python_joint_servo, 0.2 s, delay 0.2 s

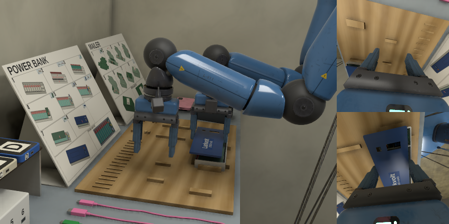R joints -29 4 103 2 -107 -60, 406 -27 54, -2 3 -100, -100 0 2, 82. L joints -2 15 94 0 -109 -88, 521 199 84, 0 0 -100, 100 1 0, 72. Torso joints 733. Base. Camera 359 1089 435, 14 -95 -28, -98 -17 7
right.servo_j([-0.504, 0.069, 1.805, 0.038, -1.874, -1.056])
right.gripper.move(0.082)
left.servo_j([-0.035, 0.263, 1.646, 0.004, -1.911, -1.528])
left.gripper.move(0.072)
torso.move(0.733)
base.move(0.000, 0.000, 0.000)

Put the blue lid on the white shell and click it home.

right.servo_j([-0.532, 0.021, 1.836, 0.032, -1.845, -1.031])
right.gripper.move(0.070)
